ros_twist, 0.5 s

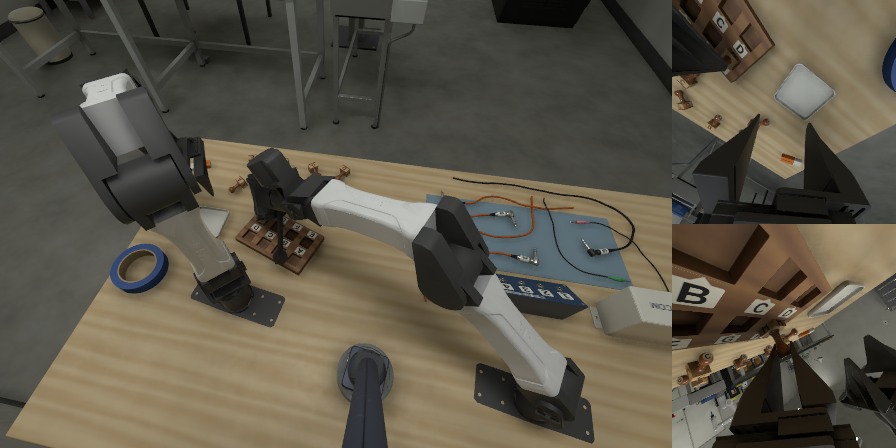R 255 332 871, 34 72 -60, -74 60 30, 16. L 217 457 925, 22 -13 -97, -50 84 -23, 60. Camera -93 23 1453, 53 18 -83, 32 -95 0

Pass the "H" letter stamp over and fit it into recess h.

right_twist: {linear: {x: -0.001, y: -0.004, z: -0.005}, angular: {x: -0.02, y: 0.01, z: 0.00}}
right_gripper: {position: 0.036}
left_twist: {linear: {x: 0.000, y: 0.000, z: 0.000}, angular: {x: 0.00, y: 0.00, z: 0.00}}
left_gripper: {position: 0.060}
